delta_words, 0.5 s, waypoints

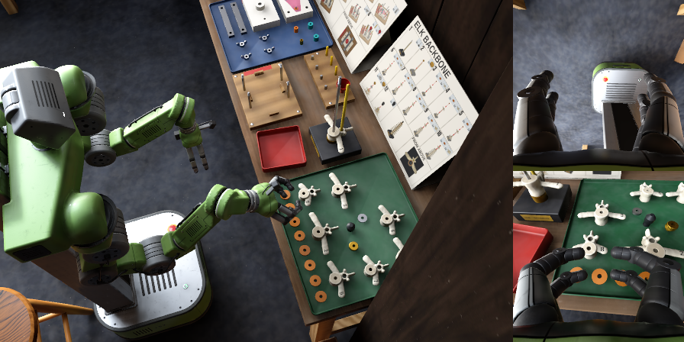R 17 1316 604, 75 60 29, 36 0 -93, 33, tips 18 -25 130, 18 24 130, -18 25 130, -18 -25 130. L -315 1481 877, 0 100 0, 28 0 -96, 126, tips 18 74 147, 18 -74 147, -18 -74 147, -18 74 147. Base. Camera 2196, -6 88 47, 100 7 0

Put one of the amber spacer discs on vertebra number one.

R right 2 down 31 near 1 open 1t500502500i500499500m500499500r500501500 L right 0 B500500500
